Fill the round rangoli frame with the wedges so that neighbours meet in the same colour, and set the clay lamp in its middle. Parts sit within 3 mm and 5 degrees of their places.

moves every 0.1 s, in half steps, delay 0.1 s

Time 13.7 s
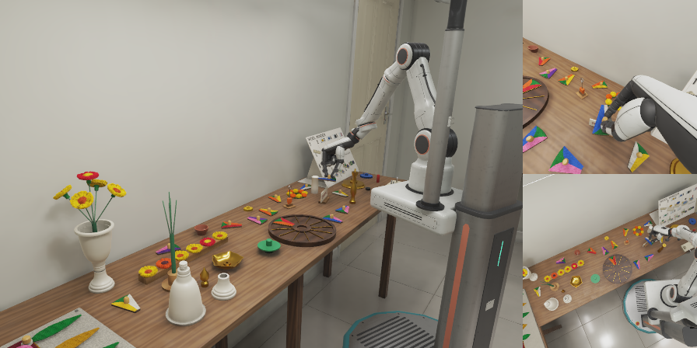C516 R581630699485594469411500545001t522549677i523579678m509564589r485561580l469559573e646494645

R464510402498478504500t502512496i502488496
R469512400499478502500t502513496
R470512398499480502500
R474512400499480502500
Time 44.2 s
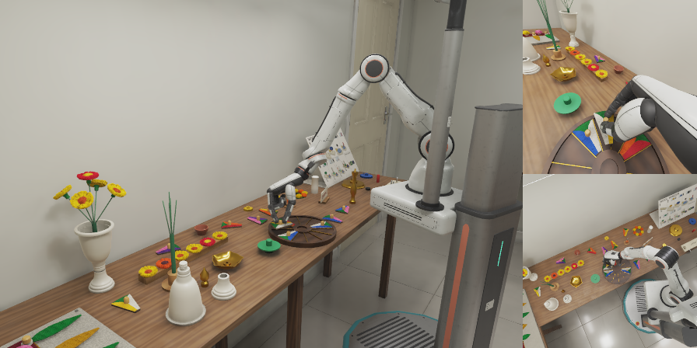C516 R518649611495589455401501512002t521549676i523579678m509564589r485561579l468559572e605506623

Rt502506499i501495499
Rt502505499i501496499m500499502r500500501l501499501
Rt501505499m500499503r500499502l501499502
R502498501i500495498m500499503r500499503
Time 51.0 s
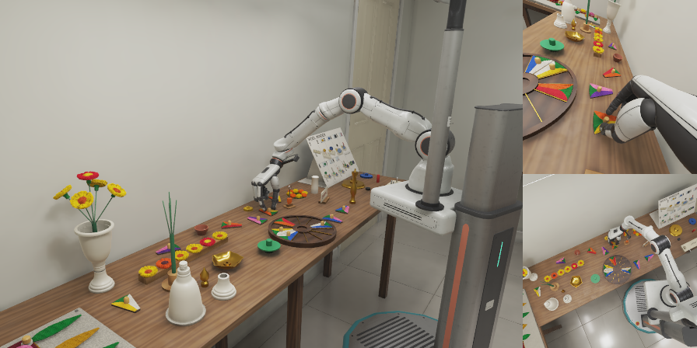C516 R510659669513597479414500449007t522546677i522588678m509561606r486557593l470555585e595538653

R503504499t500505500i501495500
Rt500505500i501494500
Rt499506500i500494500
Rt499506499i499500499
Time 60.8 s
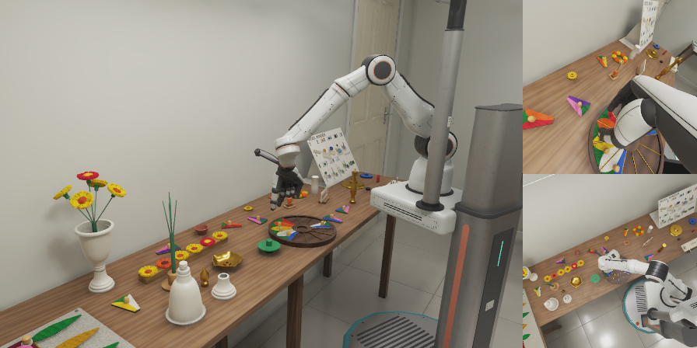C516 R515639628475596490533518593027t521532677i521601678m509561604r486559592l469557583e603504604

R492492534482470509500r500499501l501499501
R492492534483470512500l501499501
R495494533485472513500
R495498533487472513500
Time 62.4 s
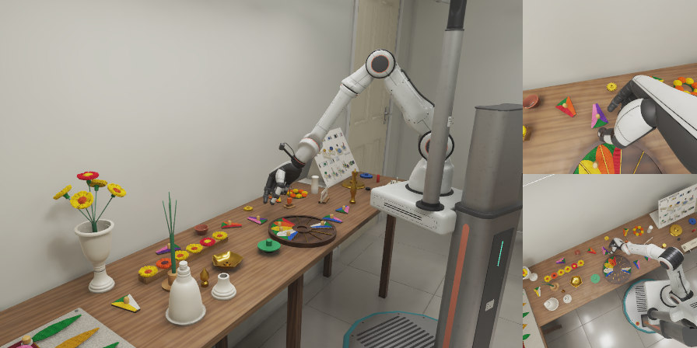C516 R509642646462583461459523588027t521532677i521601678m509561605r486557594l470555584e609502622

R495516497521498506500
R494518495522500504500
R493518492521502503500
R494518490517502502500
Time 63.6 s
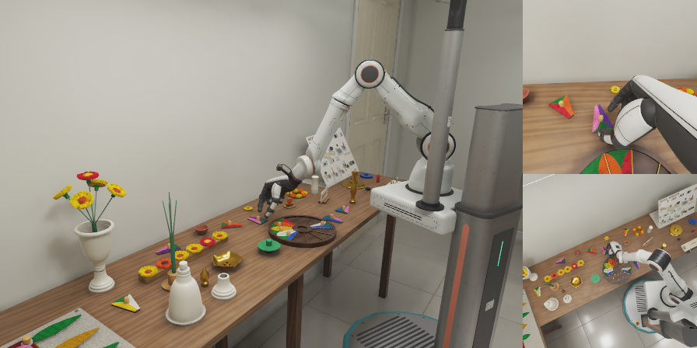C516 R503654645459589481458500591027t521532677i521601678m509561605r486557594l470555584e598510617

R490508502t500506500i500493500
R486512502t500505500i500493500
R486512502t500505500i500493500
R487510500t500504500i501493500
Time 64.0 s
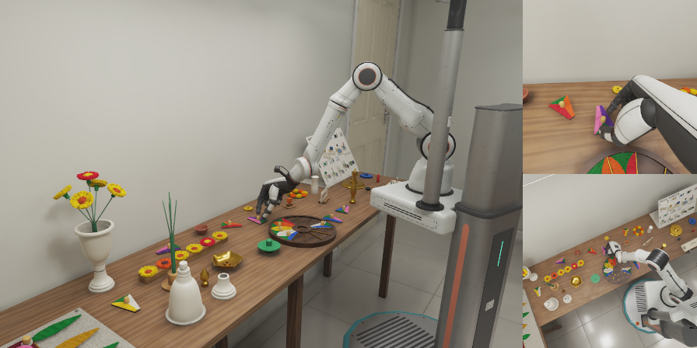C516 R500657645459589481458500591017t522539677i522593679m509562605r486557594l470555584e596513618

R491508500t500505500i501493500
R496504500t500505500i501493500
R502504501t499505500i500493500
R503504499t499505500i500493500
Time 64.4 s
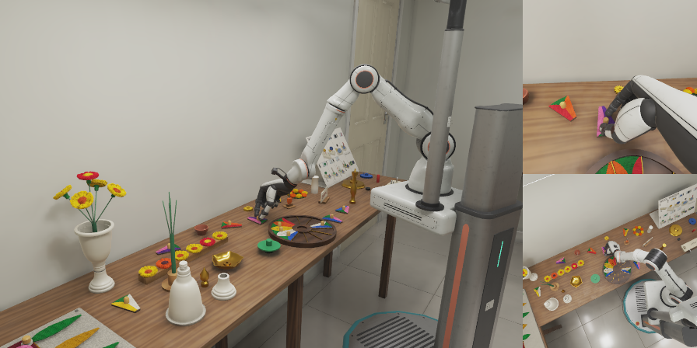C516 R498658645459589481458500591006t522545677i523583679m509562605r486557594l470555584e594515618

R503504499t500505500i501493500
Rt500506500i500496500
Rt500504499i501494498m500500499r500500499
Rt501508497i502490496m500500496r500500496l500501497
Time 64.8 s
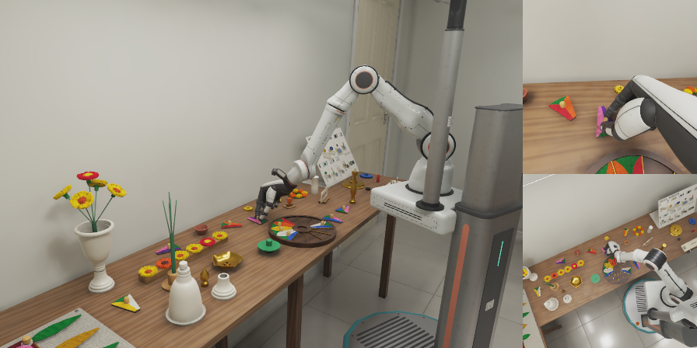C516 R498659645459589481458500591001t521548678i523580679m509562605r486557594l470555584e594515618

Rt501512496i502487495m500499495l501501496
Rm500500495r500500496
Rm500500495r500500496l501501497
Rm500500496r500500496l501501497
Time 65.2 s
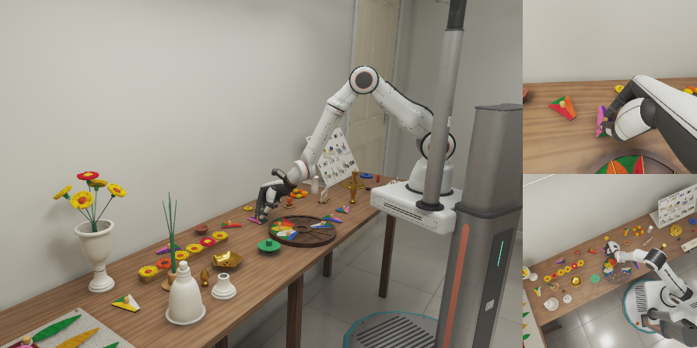C516 R498659645459589481458500591001t522548677i523579679m509562599r486557589l470557580e594515618

Rm500500496r500501496l500501497
Rm500500496r500501496l500501497
Rm500500496r500501496l500501497
Rm500500496r500501496l500501497
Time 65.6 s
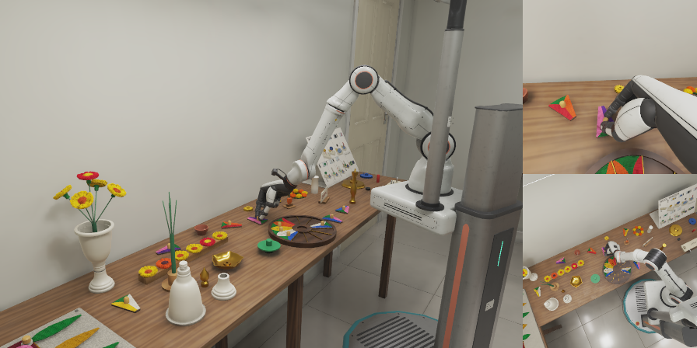C516 R498659645459589481458500591001t522548677i523579679m509562593r486558583l470558575e594515618

R502492501
R502480501m500501497r499502498l500501498
R503464499t500508497i501491497m500502498r499502498
R504450496t500505498i501494498m500501499r499502499
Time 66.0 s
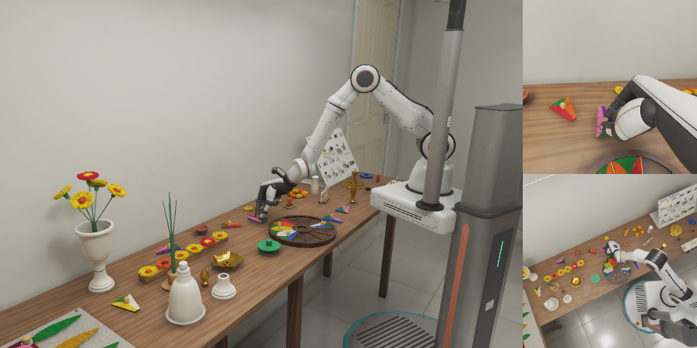C516 R498655645459589481458500591002t521548677i523579679m509563590r486560580l469560573e596513618

R516442486501506503500m500500502r500500501l501499502
R530440470500512504500t501507498r500500502
R547450450500516504500t501508498i501493498
R561462436501522503500t501509498i501492497m500500499r500501499l500500499
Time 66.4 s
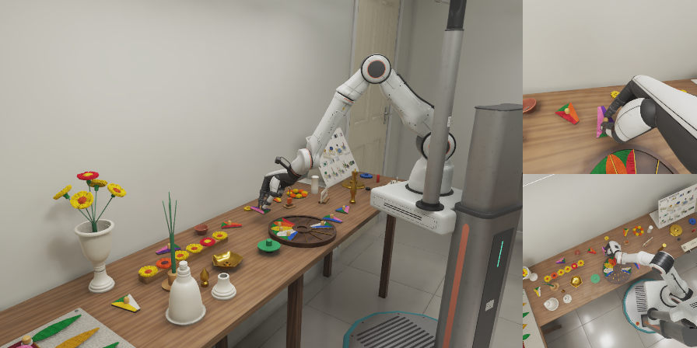C516 R504643639455588484466499594002t521547676i523579679m509563592r486560582l469559574e605503612

R571474428499526502500t501510498i502490497
R574486427500528500500t501511497i502489496m500501498r500501498
R574494427501528498500t501512497i502488496
R574498427499526497500
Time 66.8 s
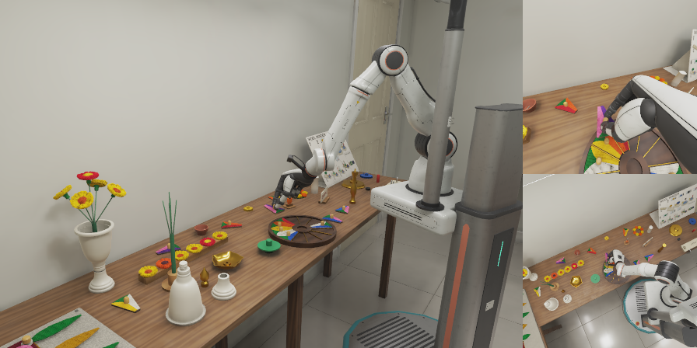C516 R519639624451587494486499599002t521548677i523579678m509564590r486561580l469559573e612498600

R577502426499526497500l501501499
R574506427499528497500
R574514427497528496500
R573518429497526496500
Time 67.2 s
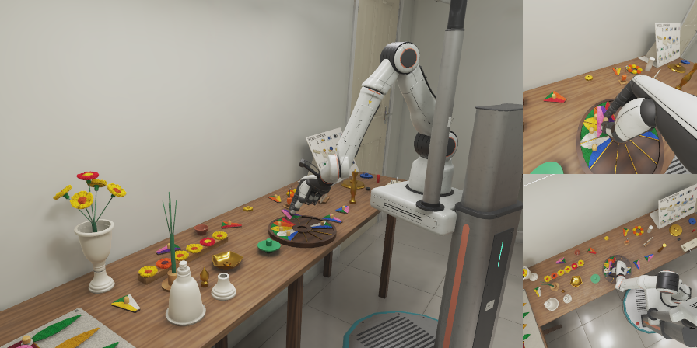C516 R536640608452587504508500600002t521548677i523579678m510564590r486561580l469560572e616497588

R566524439498524495500
R555530447498520495500
R542534460497514496500
R528532476497510496500
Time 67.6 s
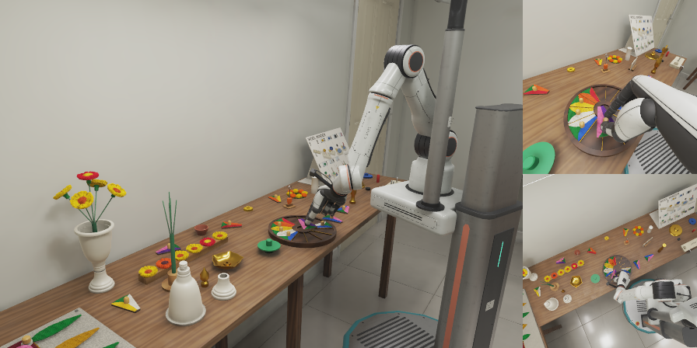C516 R548646597454588511523500597002t521548677i523579678m510564590r486561580l469560572e615500578

R514518489
hold
R502500501t502510497i502490497r499500499
Rt502506498i501494498
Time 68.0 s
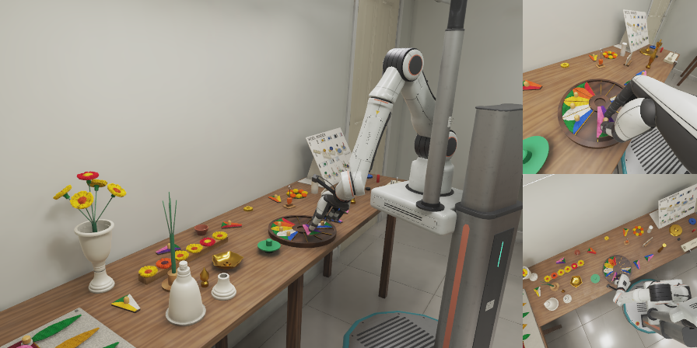C516 R550649595455589511525501597002t521548677i523579678m510564590r486561580l469560572e614502577

Rt501505499i500495499m500499501r500499501l500499502
Rm500499502r500499502
R504500500500502500500i501494498m500499503r500499503l501499503
R509504500498508499500
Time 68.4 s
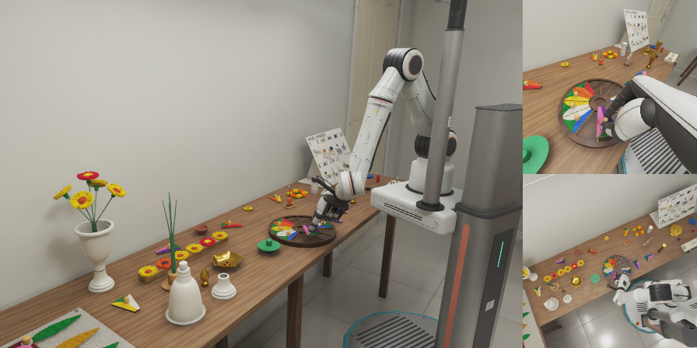C516 R550649595456589511525501597002t521547677i523579679m510563592r486560582l469558574e614502577

R512512499498510499500
R507518499
R503522499m500500501
R502524501
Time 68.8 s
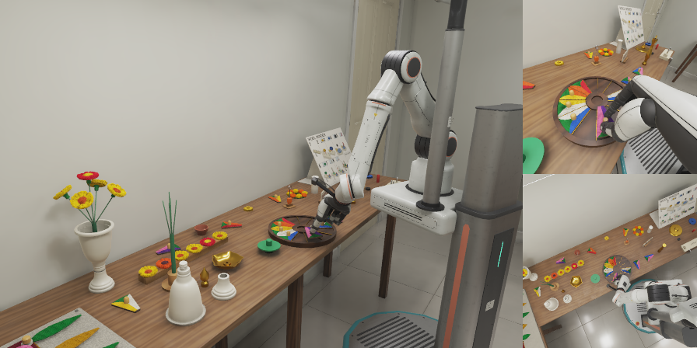C516 R551653595457589512530501596002t521547677i523579679m510563593r486560583l469558575e611504575

R501522503t501506498
R501518503
R502510501
hold
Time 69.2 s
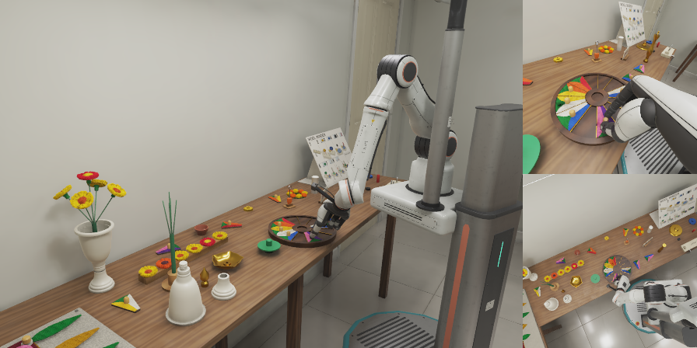C516 R551657595456589512529501596002t522548676i523579679m510563594r486560583l469558575e609507573

Rt501507499i501493498
Rt501508498i501492497m500500498r500500499l501500499
Rt501509498i501491497m500500497r500501498l500501498
Rt500504499i500495499m500500499r500500499l500500499
R502498501t500499500i500500501m500500502r500500501l500500501
Ri500501500
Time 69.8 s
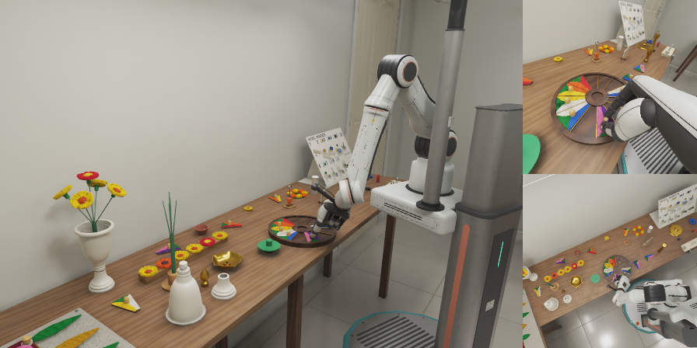C516 R551657595456589512529501596003t521547677i523580679m510563592r486560582l469558574e609507574

R501496503t500498500i500502500r500500501
R501492503t500501500i500499500
R504486502t500501500i500500499
R502478501500502500500t501496500i500504499
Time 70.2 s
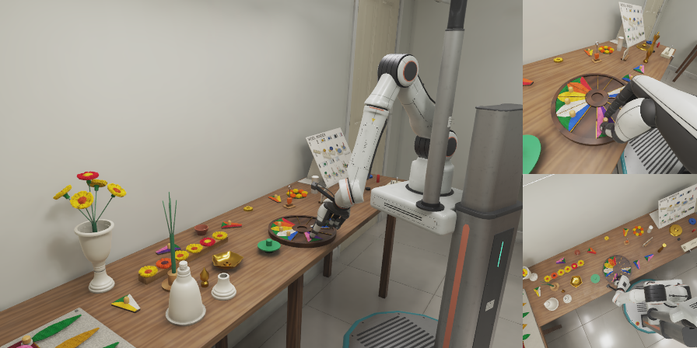C516 R551655595457589512529501596004t521546677i523581679m510563594r486560583l469558575e610506574

R500472500t500489499i498516499m500500503r500498504l500499502
R499468502t500484499i499520499m499501505r500497505l501498507
R501464503t500488500i499514500m499502505r500499503l501498506
R489460508499496502500t500496500m499500503r500500503l500500504
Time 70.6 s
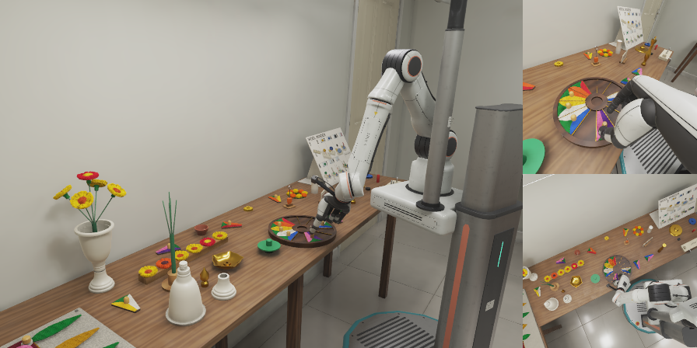C516 R551648595457589512530501595029t522531676i522600678m509564599r486558588l469556581e614501577

R466460519501490503500t500501500m500500503r500500503l500500502
R444466532500484504500t500502500i500499500r500500503l501500502
R425476543502480505500m500500503r500500503
R417486550502478505500r500500503l501499501
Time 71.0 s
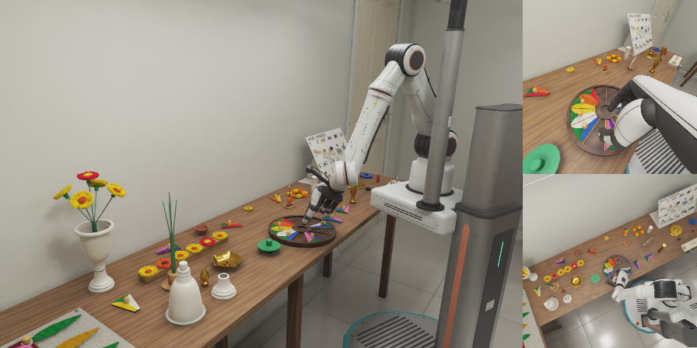C516 R539641601454588508519501598028t522532676i522601678m509564602r486558591l470556583e616498584

R414496551501476507500m500499502l501499501
R414500551501476507500m500499502
R413502553502476505500
R414502551501476507500m500499502
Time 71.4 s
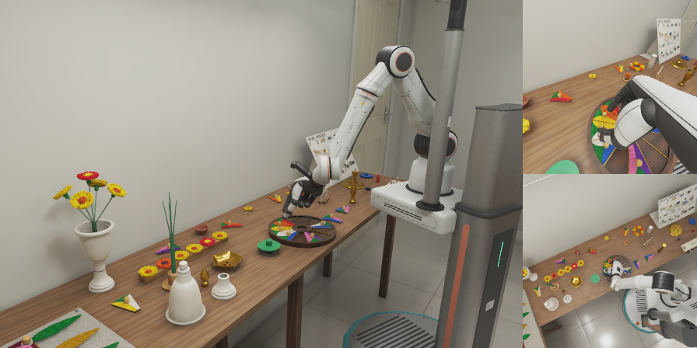C516 R520641612451587499501501600028t522532676i522601678m509563604r486557593l470555584e610500591

R413506553499474506500
R414506551499474506500
R412508552502476505500
R415510550500476504500
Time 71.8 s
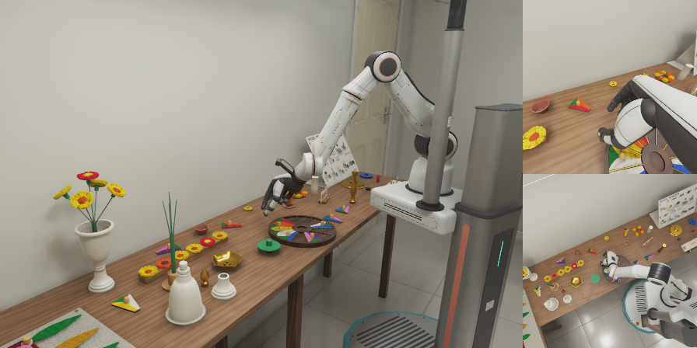C516 R500642623449586490481501598027t522532676i522601678m509562605r486558593l470555584e602505600

R413512549499476506500
R417516546499476506500
R422520540500478504500
R438522530500484504500
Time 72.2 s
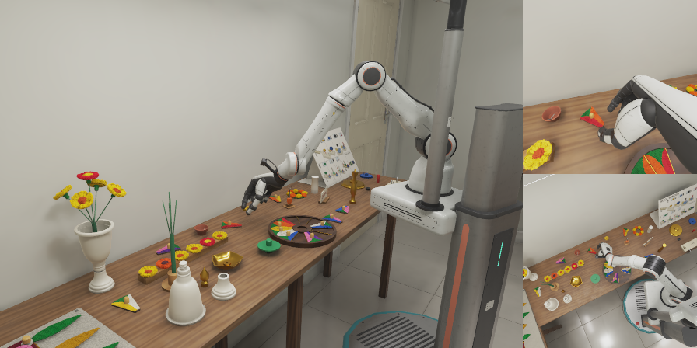C516 R481646632450585480464501593027t522533676i522601678m509562605r486558593l470555584e594514610

R454522517500490504500
R464526505501494503500
R474532494
R484530492
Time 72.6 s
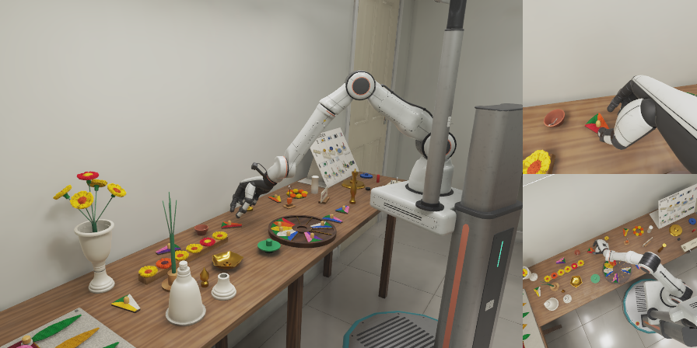C516 R472652634451584477458500591027t522533676i522601678m509562605r486558593l470555584e588522612

R494514495
R501500498499500502500
hold
hold
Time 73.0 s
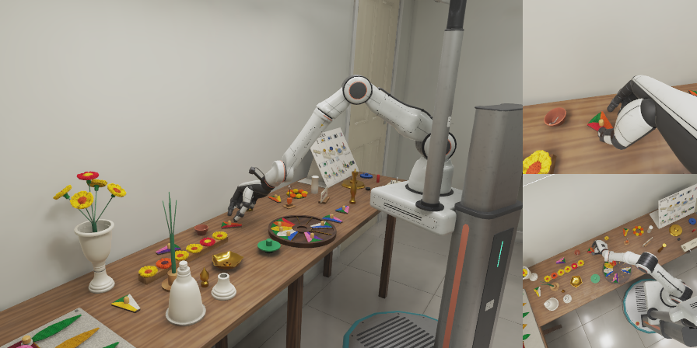C516 R471654634450584477458500591027t522533676i522601678m509562605r486558593l470555584e587524612

hold
hold
hold
R504498497
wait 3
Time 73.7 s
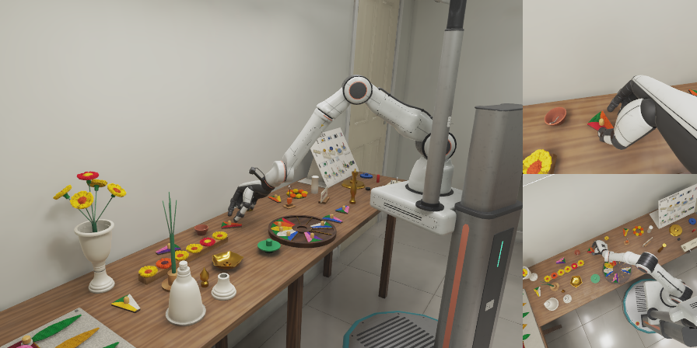C516 R472654633450584477458500591027t522533676i522601678m509562605r486558593l470555584e587524612

R498502499t500504501i500495500
R493506496
R490510493t500504500i500495500
R490510493t499506500i499495500
R491510496i499495500
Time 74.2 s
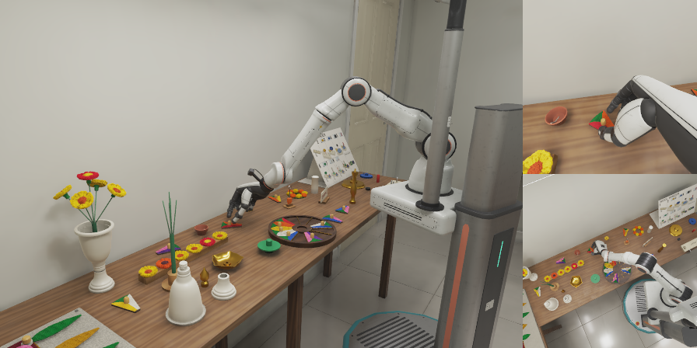C516 R469656632450584477458500591020t522537677i522595678m509562605r486558593l470555584e585527611

R495508497t500505500i500494500
R499506497t500505500i500494500
R501504498t500505500i501494500
R502502501t500505500i501494500
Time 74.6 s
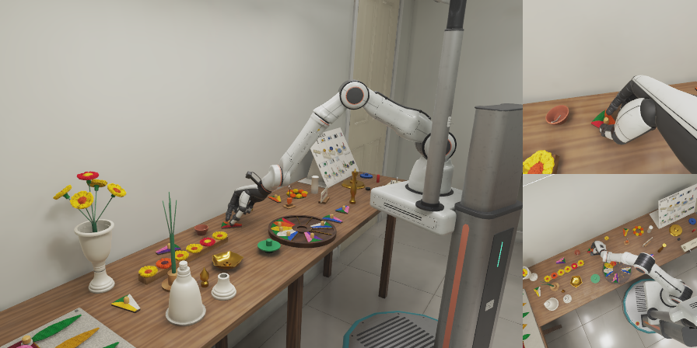C516 R468658632450584477458500591009t521544677i522588678m509562606r486558593l470555584e584529611

R502502501t500505500i501494500
Rt500501500i501494500
Rt500502499i500498499
R503502499t500506498i500494498m500500499r500500499l500500499
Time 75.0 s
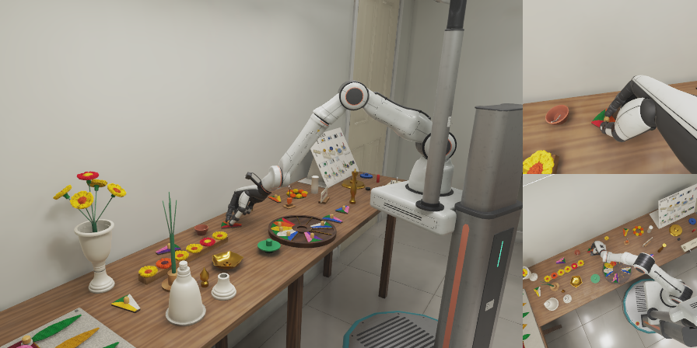C516 R468659632450584477458500591004t522546677i523582679m509562606r486558593l470555584e584529611

Rt500509497i501492497m500500495r500500496l500500497
Rt500508498i501493498l501500496
Rt500507498i501494498m500500495r500500496l501501496
Rt500508498i501493497m500500496r500500496l501501496
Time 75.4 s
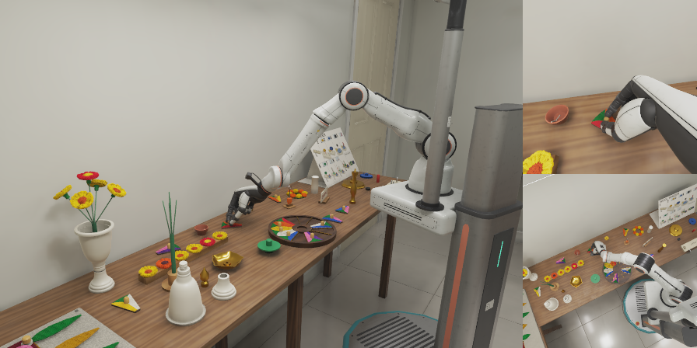C516 R468659632450584477458500591001t522549676i523581678m509562600r486557589l470556580e584529611

Rt500509498i501492497m500500496r500501496l500501497
Rt500510497i502491497m500500496r500501496l500501497
Rt500510497i502490497m500500496r500501496l500501497
R503498499m500500496r499501496l500501497
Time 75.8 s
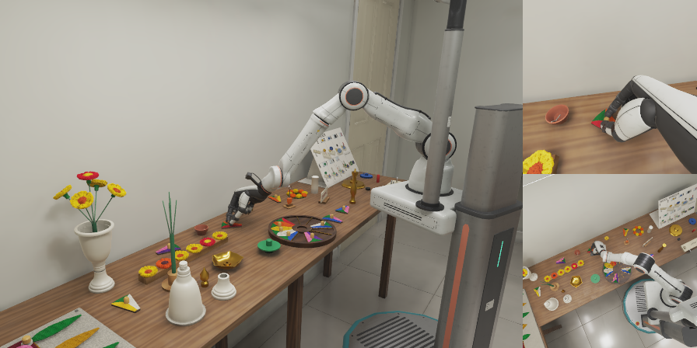C516 R468659632450584477458500591001t522550676i523581678m509562595r486558584l470557576e584529611

R503490499i501489497m500500496l500501497
R503480499t500508498i501491497m500500496r499502498l500501498
R502462501t500505499i500495498m500501497r500502498
R504448500500502500500t500504499i500496499m500501500r500501500l501500500
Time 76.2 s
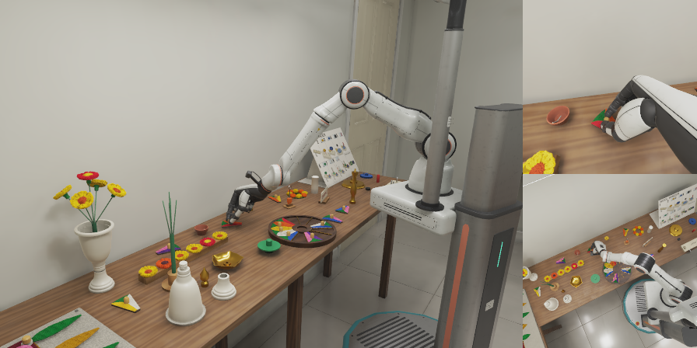C516 R468655632450584477459500591001t522549676i523581678m509563590r486560580l469559573e585526611

R519440503501510503500r500500501l501500501
R538442503501518503500i501495499m500500502r500500502l501500502
R555450505501526503500t501505499
R567462504499532502500t501506499i501494498
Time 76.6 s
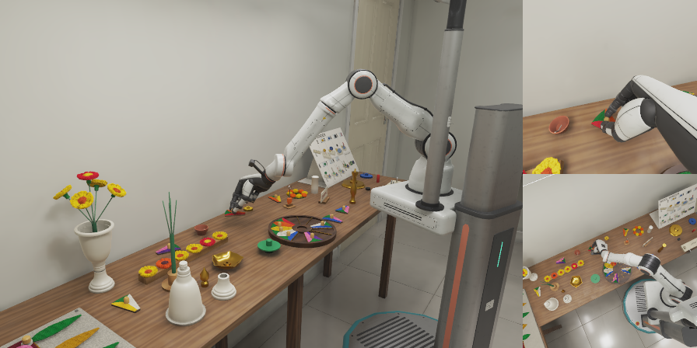C516 R475643633446583484471499596002t521549676i523581678m509563592r486560582l469559575e592516608

R572476502500536500500t501507498i501493497m500500499r500501498l500500499
R573484505500538500500t501508498i501492497m500500498l500500498
R572492504501538498500t501510497i501491497
R574496503499538497500t501511497i501490497m500500498r499501498
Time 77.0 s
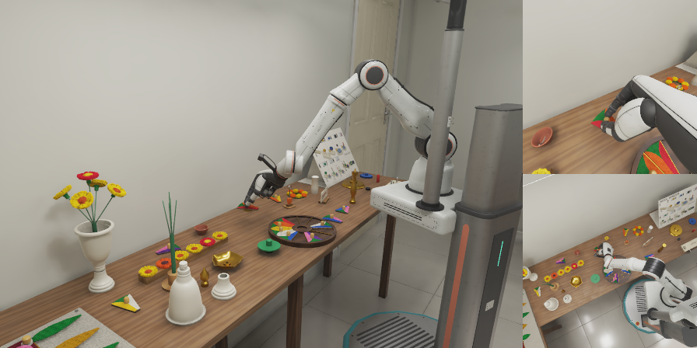C516 R490639635443582499498500600001t522549676i523581678m510564591r486561581l469559573e597510603

R574498503499536497500l500501499
R572498502501536498500
R572500504501538498500
R572502502499538497500
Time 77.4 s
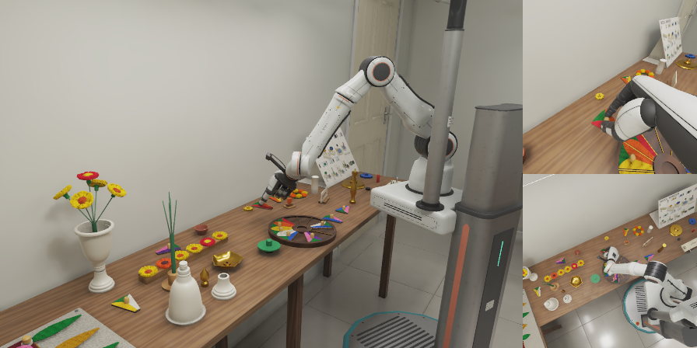C516 R506639636445582514525501597001t522550676i523581678m510564589r485561579l468560572e600507599

R571506501499536497500
R569508501499536497500
R569512501502538496500
R569518501502538496500
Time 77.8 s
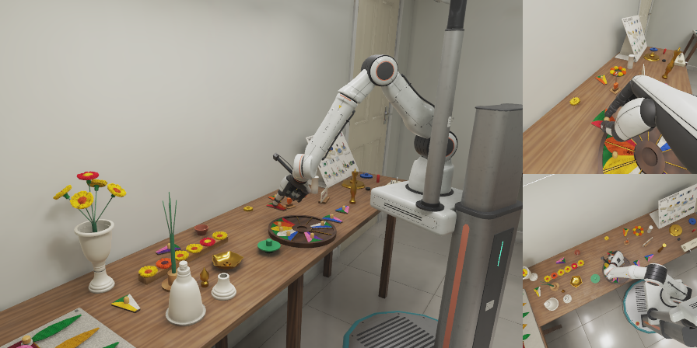C516 R522640637451583528550501586001t522550676i523581678m510564589r485561579l468560572e601507596

R562524502499534497500
R555528502499530497500
R544532502499524497500
R531532500501518498500
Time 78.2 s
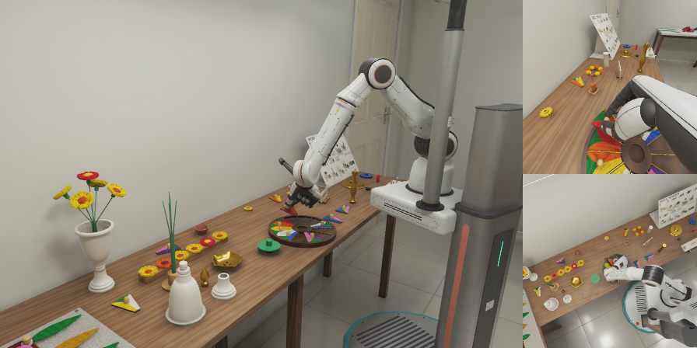C516 R534647637459583537568501573001t522550676i523581678m510564589r485561579l468560572e598510594

R518518500
Rt502507498i501493498
R502498501498500499500t502506498i501494498
Rt501504499i500496499m500500501r500499501l501499501
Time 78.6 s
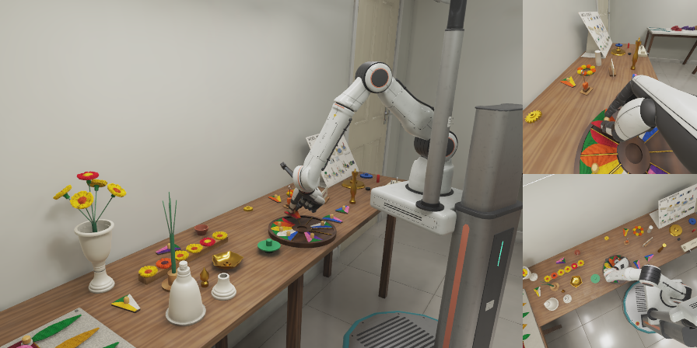C516 R536649637461584539571500570001t522549676i523581678m510564589r485561579l468560572e596512594

Rm500500503r500499502l501499502
R502500501r500499503l501499503
R502512501m499499503l501499502
R500522500
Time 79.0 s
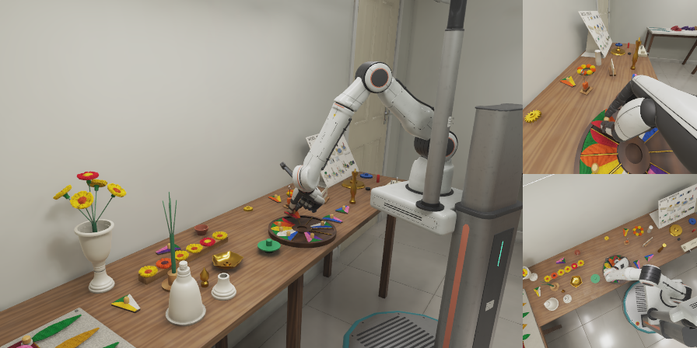C516 R536650637462584539571500570002t522549677i523581678m509563593r485560582l469558575e595513594

R500526500
R503524499
R504520500
R502514501
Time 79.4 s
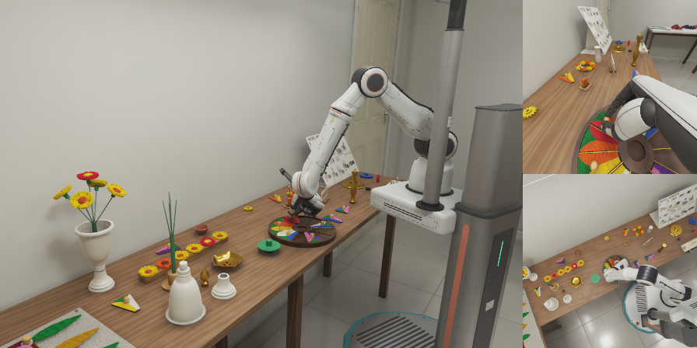C516 R536656637461584539571500570001t522549677i523581678m509562593r485560583l469558575e592517593

R502506501
hold
Rt500505499i501494498
Rt500506498i501493497m500501498r500500499l501501499
Ri501494498l500501499
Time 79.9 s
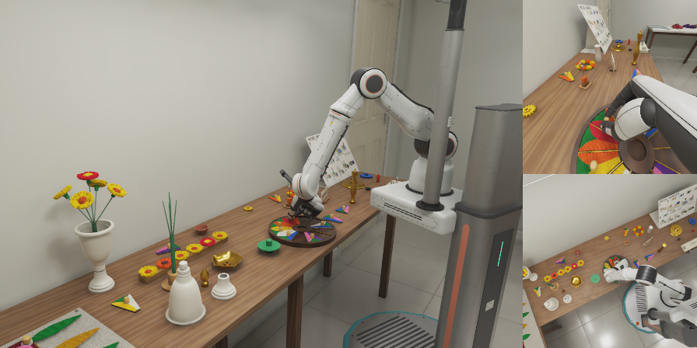C516 R536657637461584539571500570001t523549677i523581678m509563593r485560583l469558575e592517593

R502500501t500502500i500498500m500499500l500500499
R502498501t500498500i500502500m500499501r500500501l500499501
R502496501t500497500i500503500r500500501
R502494501t500501500i499500500
